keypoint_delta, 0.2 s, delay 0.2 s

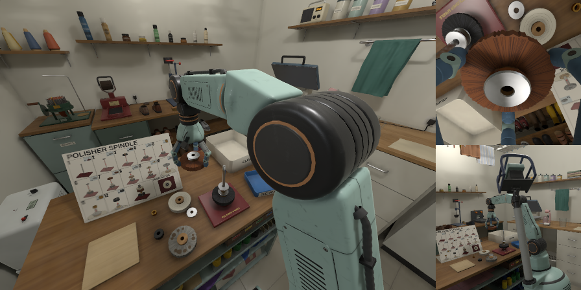R -92 339 433, 0 100 0, -85 0 52, 94, tips 0 -56 146, 47 27 146, -48 28 146. Base. Camera 613, 0 54 84, 100 0 0

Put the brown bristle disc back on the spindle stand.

R586488502483499499519500499t500541490i450471478m551471479 B500500500
